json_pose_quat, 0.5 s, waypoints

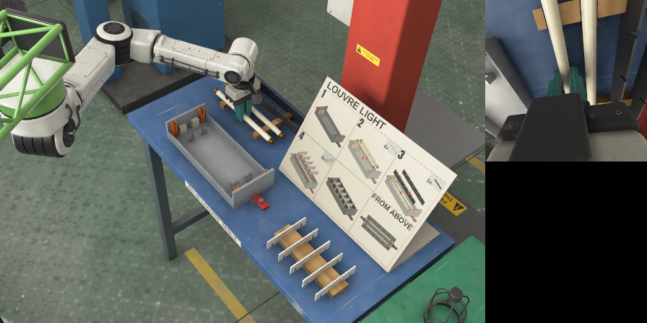R 836 -267 845, 0 0 -100, 86 -52 0, 15. Base. Camera -341 -747 2061, 61 25 -75, 37 -93 -1
{"arm": {"position": [0.836, -0.267, 0.845], "rotation": [0.002, 0.871, 0.492, -0.001], "gripper": 0.015}, "base": [0.000, 0.000, 0.000]}

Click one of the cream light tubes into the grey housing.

{"arm": {"position": [0.833, -0.266, 0.875], "gripper": 0.000}}
